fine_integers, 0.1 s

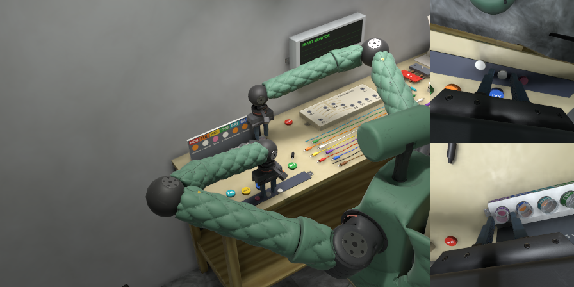R 770 -156 62, -1 0 -100, 27 96 0, 35. L 536 68 21, 0 0 -100, 26 96 0, 35. Base. Camera -366 1003 1279, 63 -49 -61, -68 -72 -12
76964,-15564,6167,-4203,-31078,21,3461,53598,6807,2131,-4187,-31098,-19,3477,0,0,0

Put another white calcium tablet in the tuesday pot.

76952,-15574,6132,-4204,-31081,20,3461,53586,6805,1741,-4183,-31107,-14,3477,4,-2,0
